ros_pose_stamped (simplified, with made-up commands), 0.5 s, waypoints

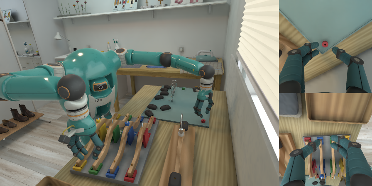R 569 -345 174, 0 1 -100, -88 -47 0, 27, tips 0 -22 146, 12 21 147, -12 22 147. L 664 291 66, 1 1 -100, 33 94 1, 34, tips 0 26 145, 12 -25 147, -12 -25 147. Base. Camera 1004 -513 563, -66 63 -40, 71 70 -7
right_pose: {position: {x: 0.5695, y: -0.3447, z: 0.1738}, orientation: {x: -0.858, y: 0.513, z: 0.004, w: 0.002}}
right_gripper: {position: 0.0267}
right_thumb: {thumb_x: 0.0000, thumb_y: -0.0223, thumb_z: 0.1458}
right_index: {index_x: 0.0115, index_y: 0.0213, index_z: 0.1470}
right_middle: {middle_x: -0.0115, middle_y: 0.0217, middle_z: 0.1470}
left_pose: {position: {x: 0.6639, y: 0.2913, z: 0.0662}, orientation: {x: 0.166, y: 0.986, z: 0.005, w: 0.002}}
left_gripper: {position: 0.0345}
left_thumb: {thumb_x: 0.0000, thumb_y: 0.0264, thumb_z: 0.1451}
left_index: {index_x: 0.0115, index_y: -0.0253, index_z: 0.1466}
left_middle: {middle_x: -0.0115, middle_y: -0.0251, middle_z: 0.1465}
base: {forward: 0.0000, left: 0.0000, turn_left: 0.000}

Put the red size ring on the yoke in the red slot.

right_pose: {position: {x: 0.5695, y: -0.3448, z: 0.1738}, orientation: {x: -0.858, y: 0.513, z: 0.004, w: 0.002}}
right_gripper: {position: 0.0268}
right_thumb: {thumb_x: 0.0000, thumb_y: -0.0223, thumb_z: 0.1459}
right_index: {index_x: 0.0115, index_y: 0.0215, index_z: 0.1470}
right_middle: {middle_x: -0.0115, middle_y: 0.0218, middle_z: 0.1469}
left_pose: {position: {x: 0.6679, y: 0.2894, z: 0.0339}, orientation: {x: 0.166, y: 0.986, z: 0.005, w: 0.002}}
left_gripper: {position: 0.0179}
left_thumb: {thumb_x: 0.0000, thumb_y: 0.0186, thumb_z: 0.1436}
left_index: {index_x: 0.0115, index_y: -0.0181, index_z: 0.1451}
left_middle: {middle_x: -0.0115, middle_y: -0.0185, middle_z: 0.1450}
base: {forward: -0.0001, left: 0.0001, turn_left: 0.000}
